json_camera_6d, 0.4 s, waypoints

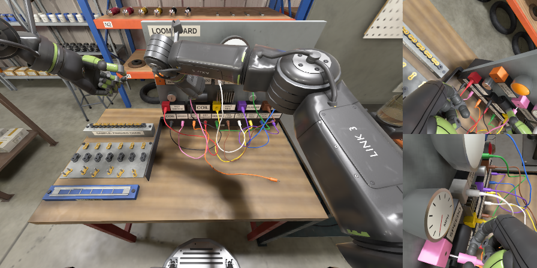R -45 -173 560, -27 2 96, 94 23 26, 1, tips 17 34 106, 20 56 108, 6 45 62, -10 43 55, -23 42 50. L -200 -154 403, 90 5 43, 43 -7 -90, 11, tips 17 -28 106, 17 -65 108, 6 -43 74, -10 -40 67, -21 -39 59. Base. Head 0 47. Camera 547, 0 -68 -73
{"right": {"position": [-0.045, -0.173, 0.560], "rotation": [0.214, -0.974, 0.078, 0.939, 0.227, 0.258], "gripper": 0.001, "thumb": [0.017, 0.034, 0.106], "index": [0.020, 0.056, 0.108], "middle": [0.006, 0.045, 0.062], "ring": [-0.010, 0.043, 0.055], "little": [-0.023, 0.042, 0.050]}, "left": {"position": [-0.200, -0.154, 0.403], "rotation": [0.012, -0.996, 0.087, 0.428, -0.073, -0.901], "gripper": 0.011, "thumb": [0.017, -0.028, 0.106], "index": [0.017, -0.065, 0.108], "middle": [0.006, -0.043, 0.074], "ring": [-0.010, -0.040, 0.067], "little": [-0.021, -0.039, 0.059]}, "base": [0.000, 0.000, 0.000], "head": [0.000, 0.822]}

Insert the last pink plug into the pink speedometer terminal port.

{"right": {"position": [-0.044, -0.177, 0.564], "rotation": [0.214, -0.974, 0.078, 0.939, 0.227, 0.258], "gripper": 0.000, "thumb": [0.018, 0.042, 0.103], "index": [0.021, 0.048, 0.104], "middle": [0.006, 0.045, 0.063], "ring": [-0.011, 0.043, 0.055], "little": [-0.022, 0.042, 0.050]}, "left": {"position": [-0.200, -0.154, 0.404], "rotation": [0.012, -0.996, 0.087, 0.428, -0.073, -0.901], "gripper": 0.011, "thumb": [0.017, -0.028, 0.107], "index": [0.018, -0.066, 0.108], "middle": [0.006, -0.044, 0.074], "ring": [-0.010, -0.040, 0.067], "little": [-0.021, -0.039, 0.059]}, "base": [0.000, 0.000, 0.000], "head": [0.002, 0.821]}
